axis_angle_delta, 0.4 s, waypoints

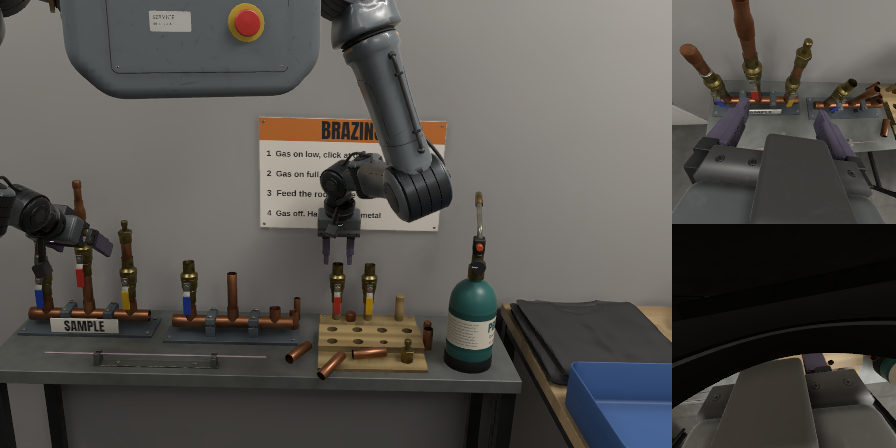R 354 -374 925, 24 -10 -97, -36 -93 0, 43. L 375 172 1006, 67 -42 -62, -53 -85 0, 94. Base. Camera -934 153 1472, 88 -36 -32, -37 -93 3

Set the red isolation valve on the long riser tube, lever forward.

right position: 0.3 -0.2 -2.2; rotation: -0.33 -0.75 -0.57 0.1
left position: 0.0 0.0 0.0
base: 0.0 0.0 0.0
